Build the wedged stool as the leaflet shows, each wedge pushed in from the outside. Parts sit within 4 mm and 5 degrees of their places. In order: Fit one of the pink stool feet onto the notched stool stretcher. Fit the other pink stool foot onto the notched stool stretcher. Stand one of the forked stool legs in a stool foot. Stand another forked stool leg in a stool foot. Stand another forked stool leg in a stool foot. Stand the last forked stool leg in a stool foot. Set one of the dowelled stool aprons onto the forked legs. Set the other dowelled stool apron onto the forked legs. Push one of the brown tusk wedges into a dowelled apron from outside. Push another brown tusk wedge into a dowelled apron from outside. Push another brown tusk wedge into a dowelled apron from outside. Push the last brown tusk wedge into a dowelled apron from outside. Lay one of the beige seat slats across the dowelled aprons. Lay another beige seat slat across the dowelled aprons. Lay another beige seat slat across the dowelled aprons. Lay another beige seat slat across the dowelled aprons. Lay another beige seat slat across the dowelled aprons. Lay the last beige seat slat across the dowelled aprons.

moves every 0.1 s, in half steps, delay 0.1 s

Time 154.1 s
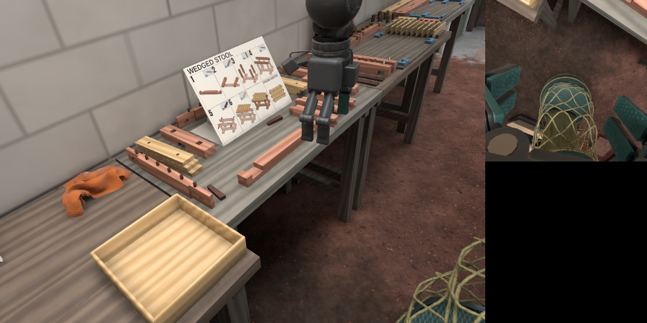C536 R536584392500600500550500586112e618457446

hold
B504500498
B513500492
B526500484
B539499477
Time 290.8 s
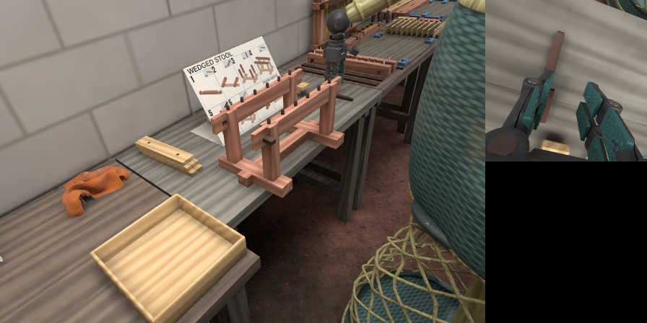C536 R585641575500600499435499424042e690534553

R501526521502494501500e495518505
R498510508
hold
hold
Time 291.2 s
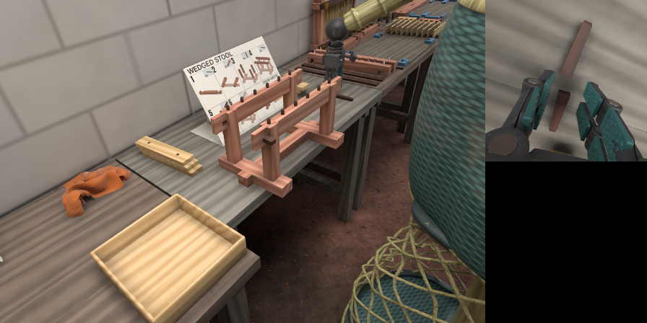C536 R585646579500600499439500421042e690536553

hold
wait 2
R498508499
R498518499
R500528500
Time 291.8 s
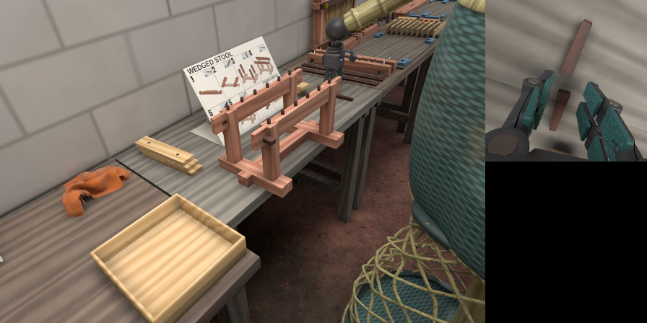C536 R585647579500600500439500421042e689537554

R501532498
R501528498
R500518500
R500508500
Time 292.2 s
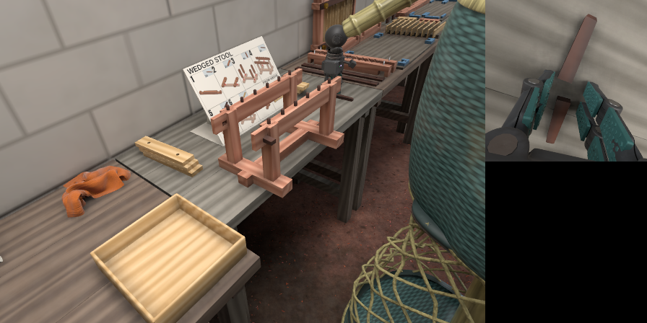C536 R585653579500600500439500421042e687540554

hold
hold
R500500500502500501460
R500500500500500500460
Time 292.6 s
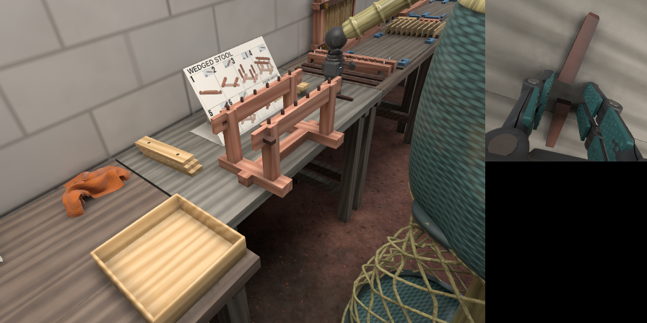C536 R585654579500600500439500421042e687539554

R499498498500500500460
R498500499500500500474
R500500500e504506501
hold
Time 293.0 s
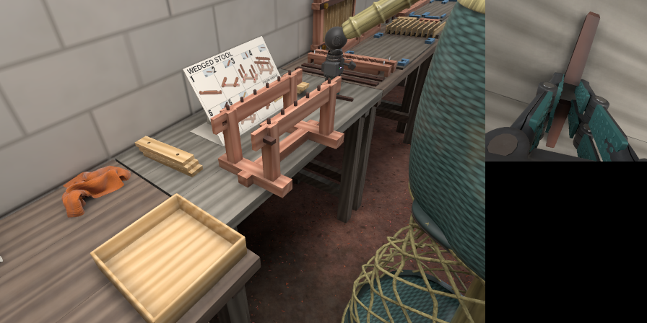C536 R585654579500600500439500421018e688540554

hold
hold
R498490499
R498478499
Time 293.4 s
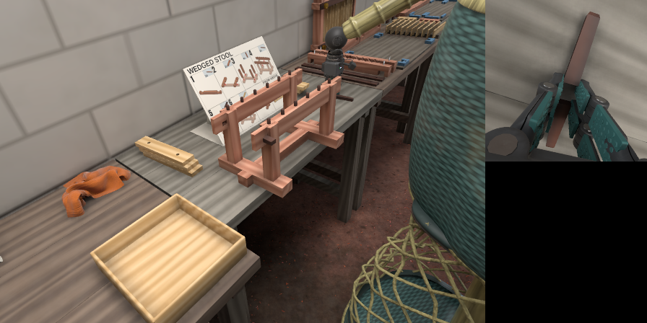C536 R585654579500600500439500421018e688540554

R500456500
R500436500e515470491
R500418500e520464489
R499410498e518460486
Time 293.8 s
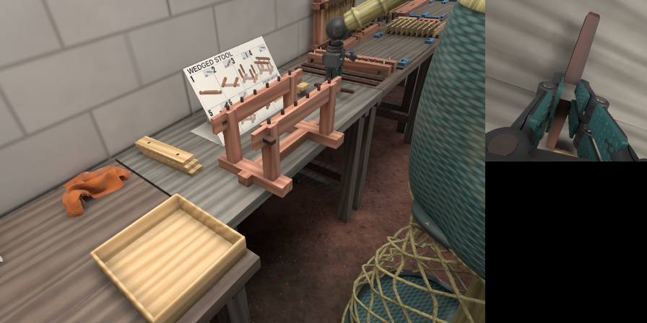C536 R585640579500600500439500421018e691533552

R500412485e519458484
R500416469e521456483
R501422447e520452480
R501426426500502500500e520452478
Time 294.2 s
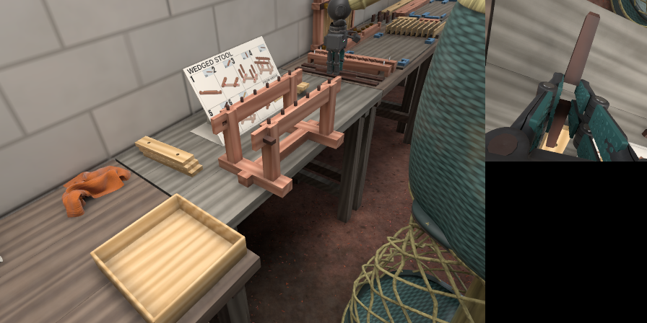C536 R585620570500600500438500421018e696523549

R501432409e520454478
R502434403e516454477
R503436402e514454477
R501438399498502499500e510454476
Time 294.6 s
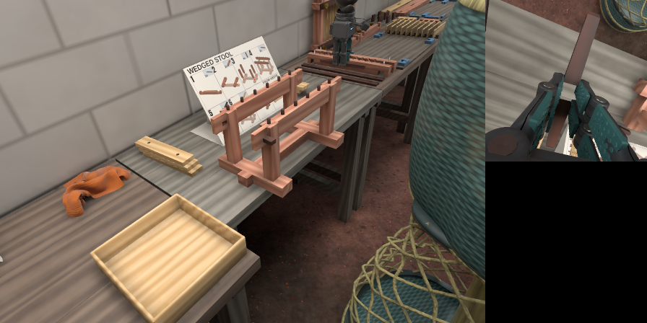C536 R586606549500600501438501422018e700513543

R502438395e505456474
R501438393e505454472
R502440389e499456473
R502444389499502498500e496454474
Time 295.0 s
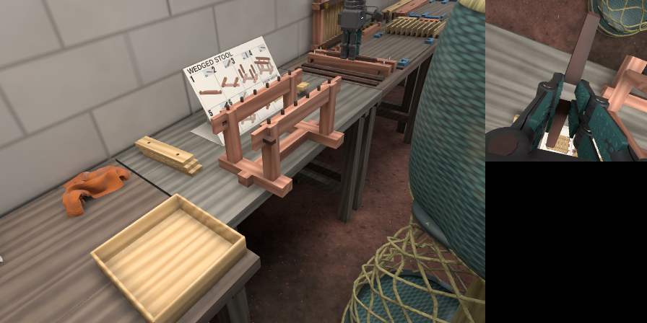C536 R587593526500600501437501422018e702502537

R502448389
R502452389
R502462389
R502472389498502499500e479462476
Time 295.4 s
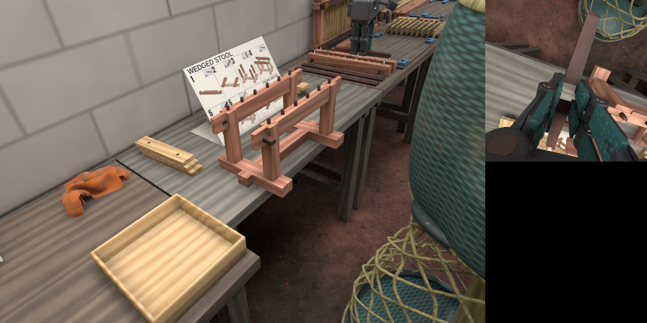C536 R588583502501600502436502423018e699491530

R500488388
R500506390
R501528407
R500546430496502501500
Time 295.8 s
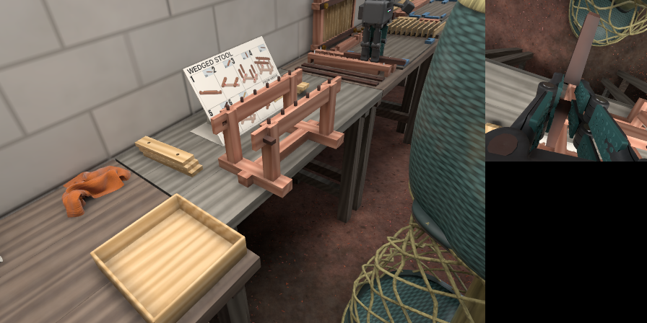C536 R589585482501600502436502423018e691483525

R500564459e453510515
R501576482e453520521
R497578497e455524523
R493572502e455524521
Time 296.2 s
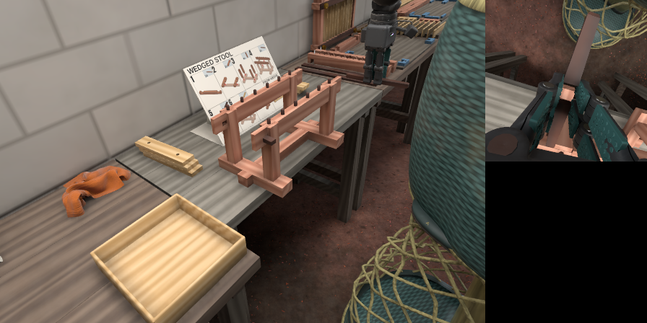C536 R589600477501600500435501424018e681486529

R488554507e462520517
R485536511e472516511
R487518511
R492508508
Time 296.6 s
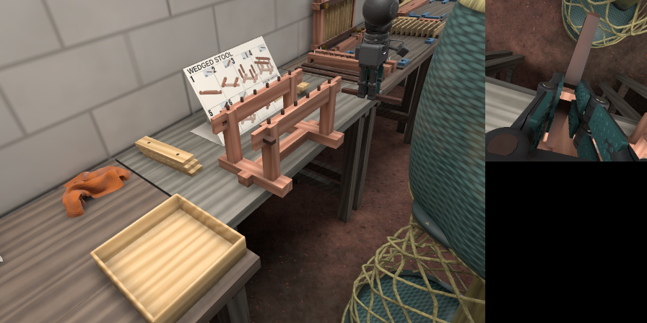C536 R586609479501600500435500424018e674490532

hold
hold
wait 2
R498500501
R495500503
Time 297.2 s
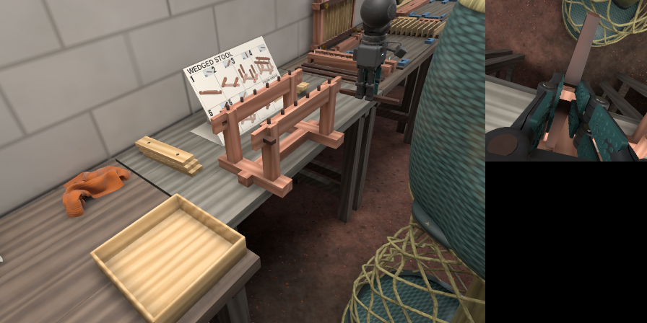C536 R586609480500600500435500424018e674490532

R490500506
R485500511
R484500512
R487500511
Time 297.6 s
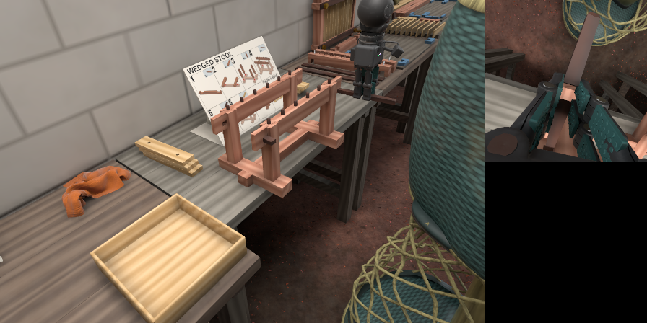C536 R583609482501600500435500424018e673491532

R487500511
R487500509
R492500506
hold
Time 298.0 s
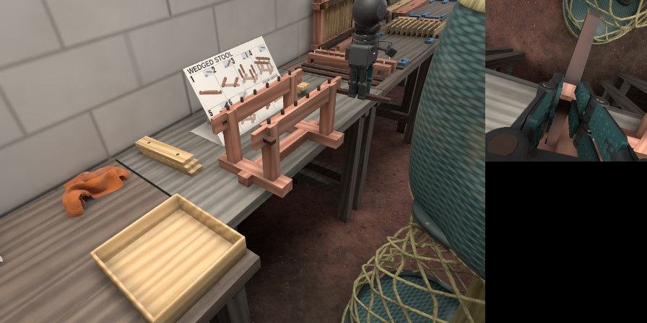C536 R581610484501600500435500424018e671491533

hold
hold
hold
R495500503
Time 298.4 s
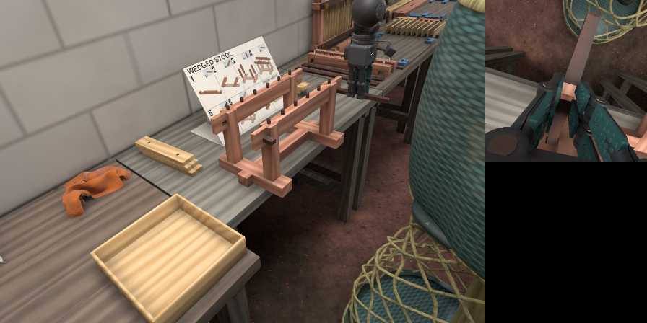C536 R581610484500600500435500424018e672491533

R492500506
R484500514
R476498521e488510505
R474498522e486512507
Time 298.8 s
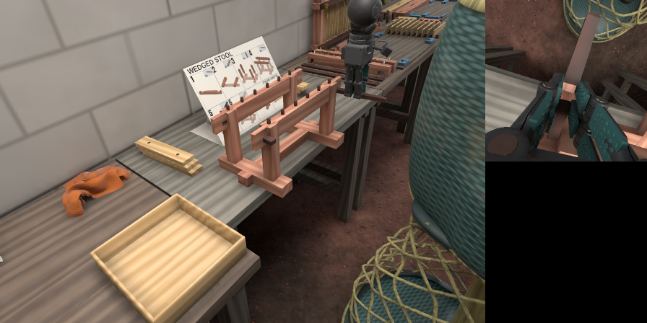C536 R577609487501600500435500424018e670492533

R477500519502498501500e486508505
R484500512
R492500506
hold
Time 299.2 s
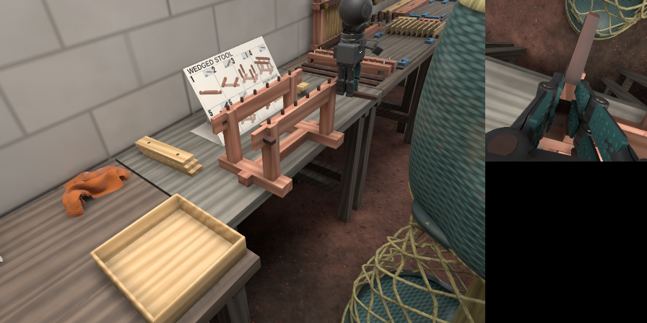C536 R574609490501600501436501423018e668493534

hold
hold
R498500499500500500517
hold
hold
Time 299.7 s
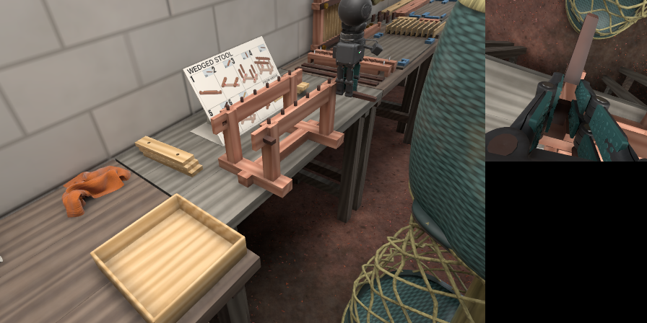C536 R574610490500600501436501423034e668494534

hold
hold
hold
hold
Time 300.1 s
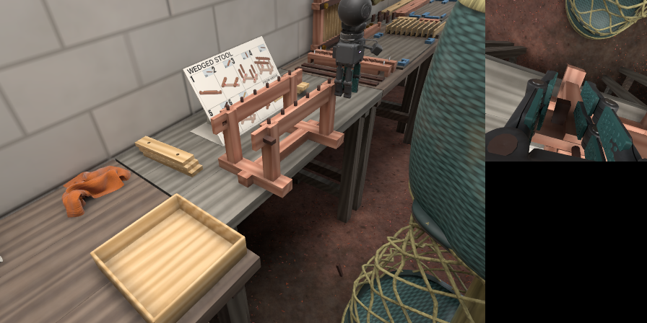C536 R574610490500600501436501423035e668494534

hold
hold
hold
hold
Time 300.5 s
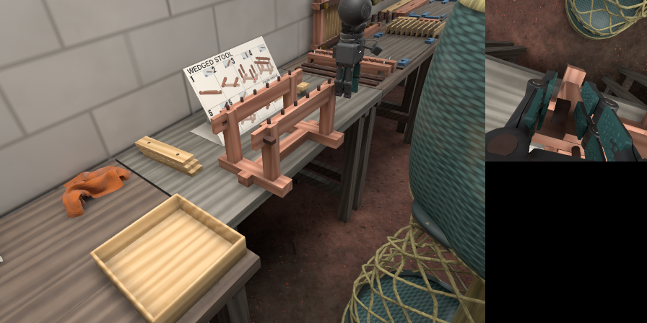C536 R574610490500600501436501423035e668494534

hold
hold
hold
hold
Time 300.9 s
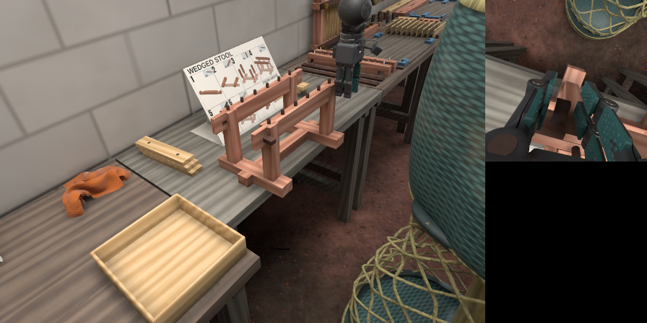C536 R574610490500600501436501423035e668494534

R505494495
R511488490
R519476484
R523464483500504500500
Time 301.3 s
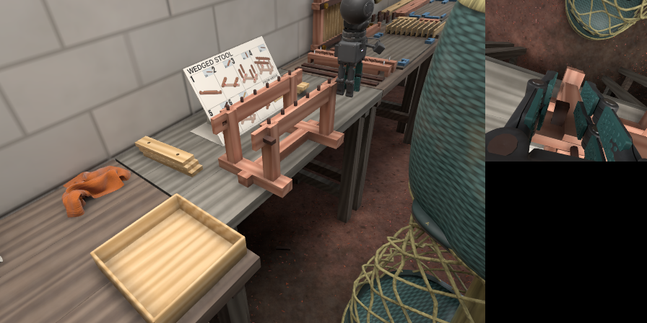C536 R577606488500600501436501424035e671492533

R525450498500514500500
R525442523498526501500e570484485
R527446555497546503500e585494489
R528458582497562505500e590496488
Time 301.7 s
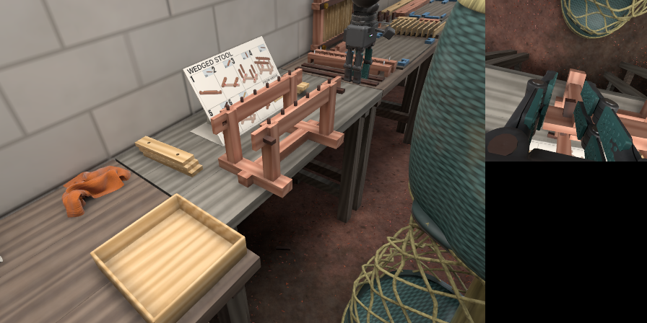C536 R582594495498600500418498444035e685488530

R529476596496572507500
R528494600496576507465
R529510605498578508500
R531522605500578508500e548502490
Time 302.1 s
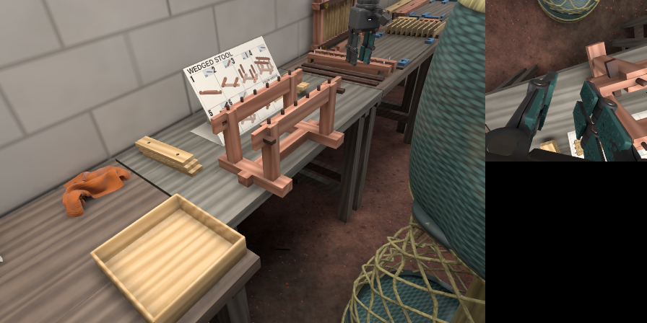C536 R588593515492600499401492490014e701488527

R531532605502578509500e535504493
R530538607504580509500e521498491
R530544609506582508500e506494491
R531546609507582506500e493490494
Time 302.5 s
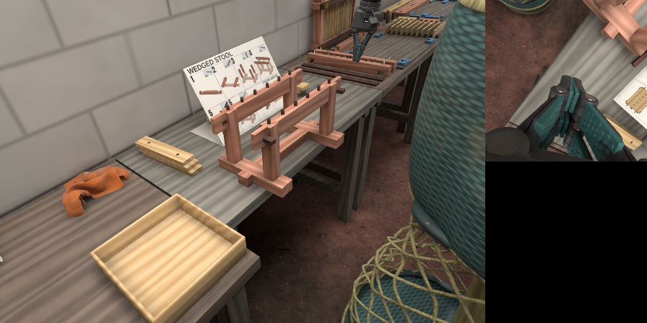C536 R594601538487599507414485548000e708488526

R531548609509580506500e478488498
R530548609509580504500e463486501
R530552607510580503500e445488504
R530554607512578503500e438492509
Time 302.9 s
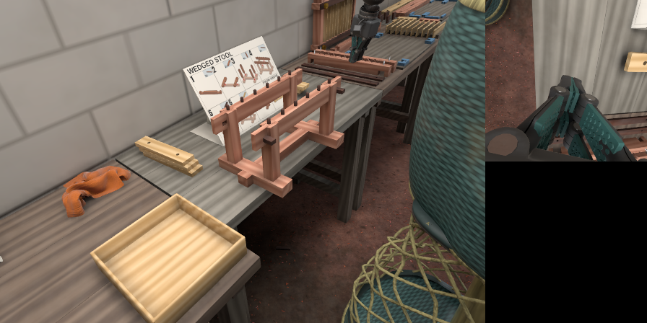C536 R601612562491598519457479588000e701487527

R532558608512578501500e428498514
R534560606510580501500e418506520
R532560606511580499500e412516522
R531562605511578497500e409528530
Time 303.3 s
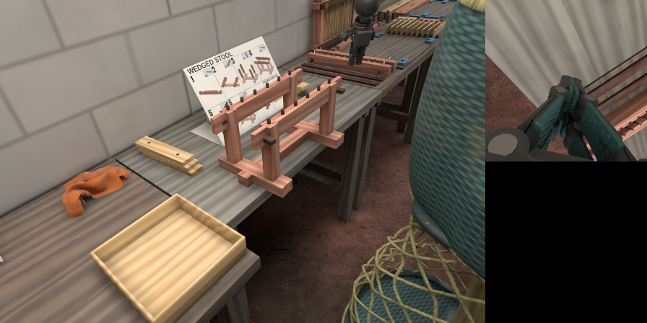C536 R609626589507596527522472594000e686489531

R530566599512574495500e412542535
R528568590509566496500
R518566565507548498500
R511556538505528497500
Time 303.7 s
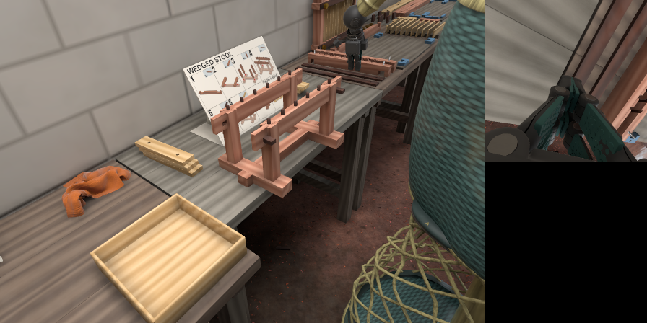C536 R614638605519595526556467576000e671500538

R503540513503512497500
R499526502502504499500
hold
hold
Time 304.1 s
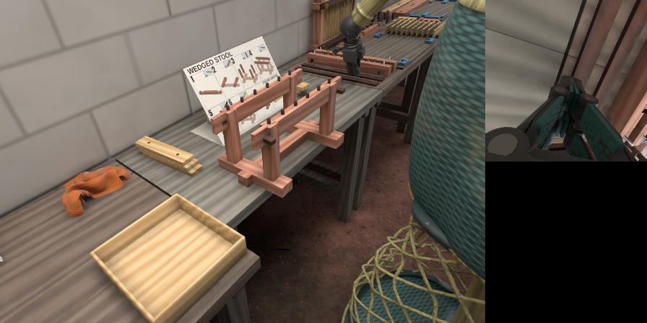C536 R615645607522594526560466572000e666504540

R498500499
hold
hold
R501492498
R501482498
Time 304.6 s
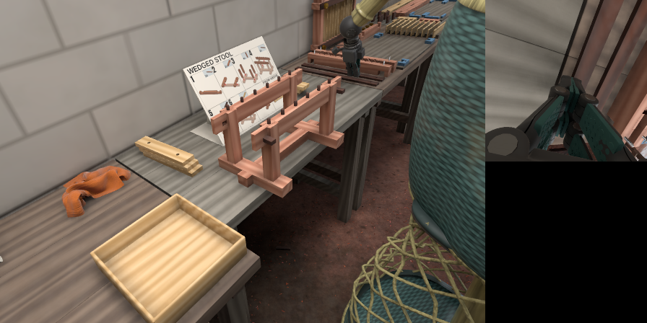C536 R615644607522594527560466572000e666503540

R498472499499508502500e514492495
R498466501498520501500e513494497
R499470502495540505500
R499480502494558509500
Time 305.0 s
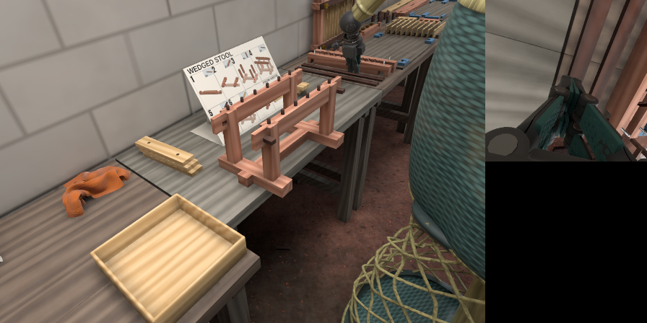C536 R614638607523594523568467566000e668501539

R498488501493568511500e498514508
R497492503495576511540e502516509
R497492505497578512540e504514509
R497492505498578514540e507510506
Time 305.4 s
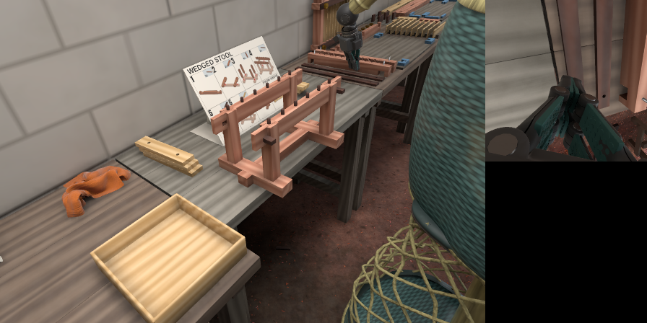C536 R614636608522597504596477515017e668504541

R495494503500578515526e508504502
R495494503501578513500
R495494505505578514500
R495498505507578514500e503488495
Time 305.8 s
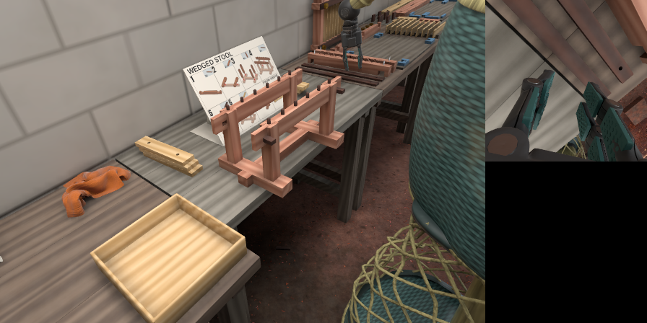C536 R613634609513599495593486465042e669504541

R497498505507576512500
R496500507508576508500e490484489
R494502507511576507500
R494502507513576507500
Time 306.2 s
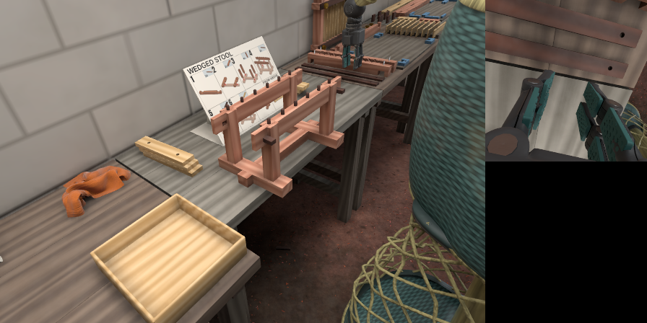C536 R612635610502600497558496419042e666500538

R496500507515578506500
R498500508514578504500e439474474
R498502508515580500500e425480472
R498504508515578498500
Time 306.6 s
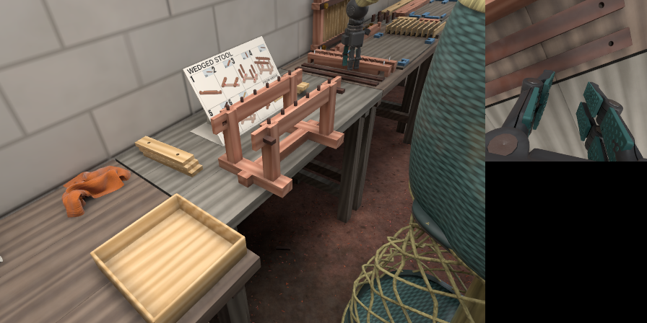C536 R611635612500600507502507400042e653495533

R498504508514578495500
R498502506514576495500
R498508506512566495500e383512464
R499512504508554494500e387524466
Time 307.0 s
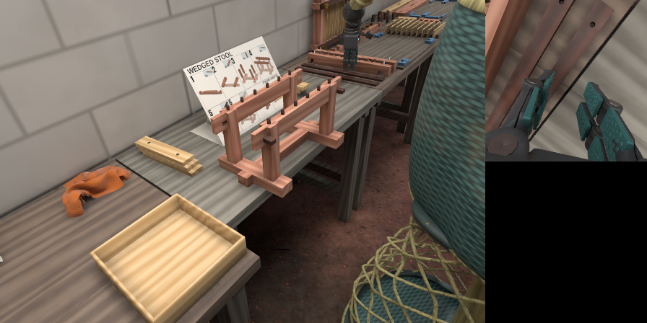C536 R611636614509599515448517417042e630495525

R499512502505534495500e416526474
R500510500503516497500e452518485
hold
R500500500
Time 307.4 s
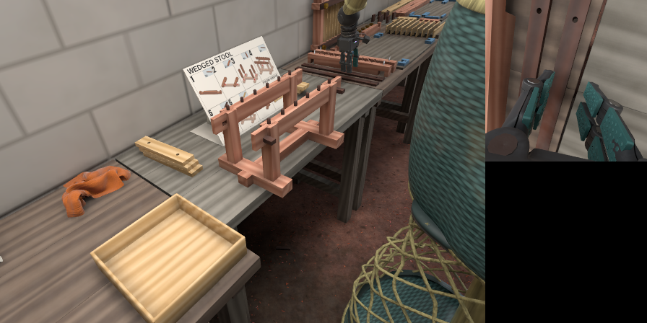C536 R611638614515598515431521431042e618499521

R498502499500500500500
R498500499
hold
R501490496
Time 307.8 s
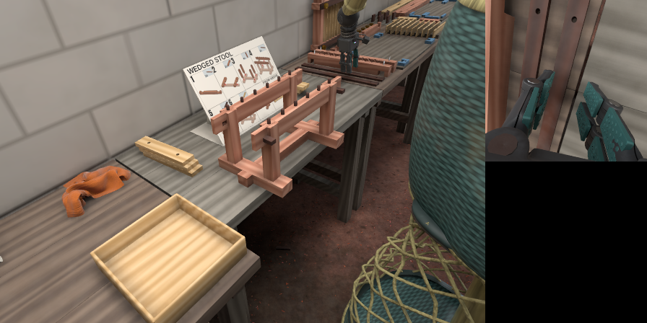C536 R611639614515598515431521431042e618499521

R501482488
R502470469501494502500
R504462445501486504540
R503464416499476510540
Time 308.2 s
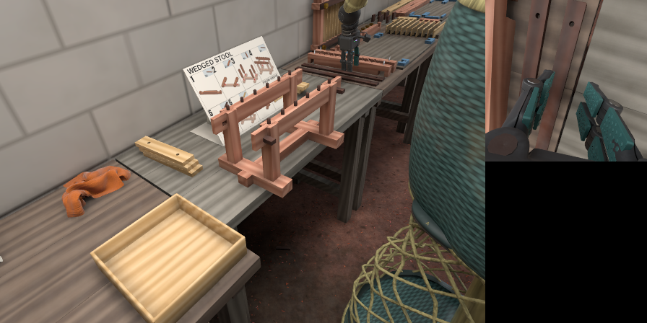C536 R611634610513598516433521429043e620491516

R501474393500466515540e581416465
R500484374499460518540
R500488366499456520529
R498490365497456520500
